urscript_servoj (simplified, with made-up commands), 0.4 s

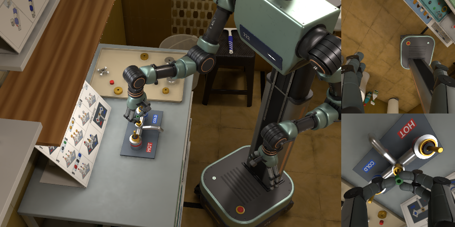R joints 23 -5 84 -5 -107 -11, 537 -208 953, 1 0 -100, 98 20 1, 5, tips 0 -13 129, 12 10 131, -12 9 131. L joints -32 6 130 7 -98 91, 243 249 896, -1 -2 -100, -7 -100 2, 126, tips 0 75 145, 12 -74 147, -12 -74 147. Torso joints 854. Base. Camera 996 778 2244, -34 -55 -76, -84 54 -1
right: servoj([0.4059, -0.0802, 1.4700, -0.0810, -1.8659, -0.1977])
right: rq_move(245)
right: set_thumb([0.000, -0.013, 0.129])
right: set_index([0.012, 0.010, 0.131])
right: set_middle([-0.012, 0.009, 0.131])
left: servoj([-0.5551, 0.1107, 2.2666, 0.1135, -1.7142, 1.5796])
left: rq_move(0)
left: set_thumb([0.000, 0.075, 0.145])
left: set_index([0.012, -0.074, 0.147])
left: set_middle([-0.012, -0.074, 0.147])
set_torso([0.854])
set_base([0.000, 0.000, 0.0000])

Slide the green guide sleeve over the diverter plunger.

right: servoj([0.3951, -0.0791, 1.4376, -0.0797, -1.8226, -0.1952])
right: rq_move(255)
right: set_thumb([0.000, -0.010, 0.128])
right: set_index([0.012, 0.007, 0.130])
right: set_middle([-0.012, 0.007, 0.130])
set_base([0.000, 0.000, 0.0001])
